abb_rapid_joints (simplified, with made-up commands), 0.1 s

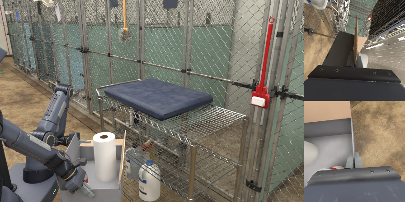R joints -27 23 5 132 -94 30 -77, 417 -59 649, 59 9 -80, 16 -99 0, 4. L joints 82 35 -13 139 74 99 -94, 262 353 662, 97 -22 8, -3 21 98, 3. Torso joints 200. Camera 758 -886 1371, -9 94 -33, 100 9 0
T_ROB_R: MoveAbsJ [-27.2,22.7,5.5,131.8,-93.6,30.3,-77.2], v10, fine, tool0;
T_ROB_R: g_MoveTo 3.7;
T_ROB_L: MoveAbsJ [81.9,35.0,-13.3,139.2,74.1,98.9,-94.1], v10, fine, tool0;
T_ROB_L: g_MoveTo 2.8;
Set_torso [199.9];

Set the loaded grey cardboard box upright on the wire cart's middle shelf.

T_ROB_R: MoveAbsJ [-27.4,28.6,5.8,123.6,-90.0,30.1,-81.9], v400, fine, tool0;
T_ROB_R: g_MoveTo 0.1;
T_ROB_L: MoveAbsJ [77.5,34.0,-10.1,134.6,82.0,97.5,-88.0], v300, fine, tool0;
T_ROB_L: g_MoveTo 0.0;
